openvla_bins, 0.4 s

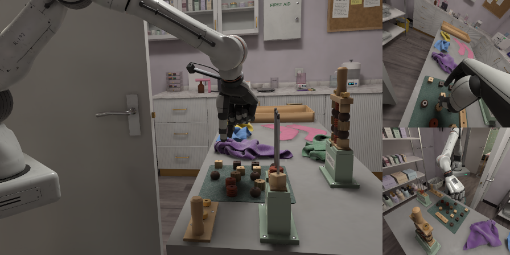R 115 20 1045, -8 97 25, 43 -19 88, 20, tips 21 38 176, 22 96 178, 9 62 105, -14 57 94, -31 55 85. Base. Camera 1187, -5 -98 -20

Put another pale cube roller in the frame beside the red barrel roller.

119 159 192 126 100 123 37 128 128 128 128 128 128 128 128 128 128 128 128 128 128 128 128 128 128
